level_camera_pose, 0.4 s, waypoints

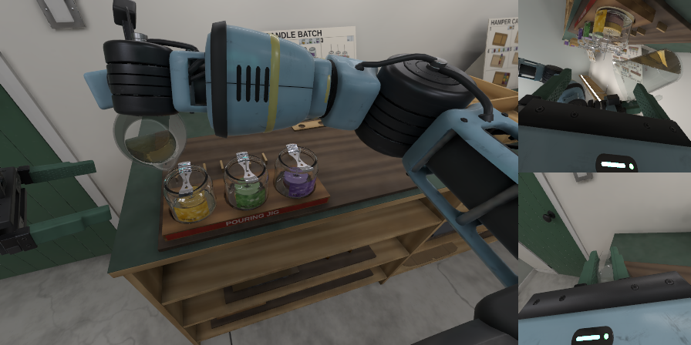R -243 153 409, -56 31 77, 81 0 58, 22. L -243 231 217, 76 25 60, -62 0 79, 108. Base. Head -16 42. Camera 404, 0 68 74, 100 0 0
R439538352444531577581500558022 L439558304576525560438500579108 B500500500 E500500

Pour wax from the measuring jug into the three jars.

R439538353445532577581501558000 E501500
